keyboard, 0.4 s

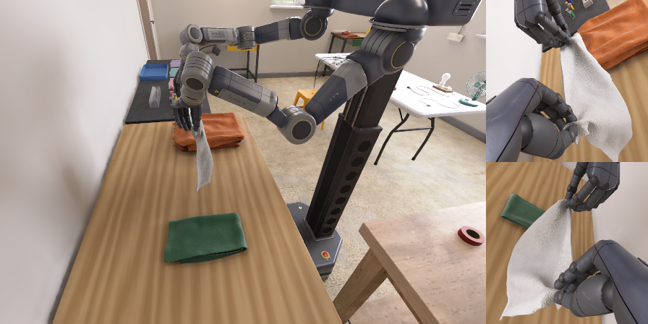R -184 381 844, 0 100 0, -9 0 -100, 0, tips 16 37 126, 23 52 126, 4 52 126, -13 47 122, -28 49 110. L -142 381 653, 0 100 0, 50 0 -86, 0, tips 16 -42 122, 21 -58 125, 4 -56 124, -12 -52 122, -28 -54 110. Base. Camera 1507, 2 62 78, 100 -4 0

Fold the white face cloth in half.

R> d4 f45 L> d4 f45
